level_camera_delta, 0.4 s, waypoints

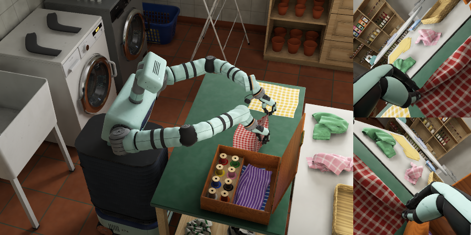R 340 1448 1313, 9 100 -2, 95 -9 -31, 0, tips 14 30 105, 19 40 105, 6 41 106. L 399 1445 1502, 9 100 -3, -95 9 30, 0, tips 13 -34 103, 17 -45 105, 4 -43 104. Base. Camera 1550, -4 69 72, 100 5 0

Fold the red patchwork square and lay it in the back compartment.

R500503500t501524490i497486493m499492495 L500503500t502485494i500511496m500503498 B500500500
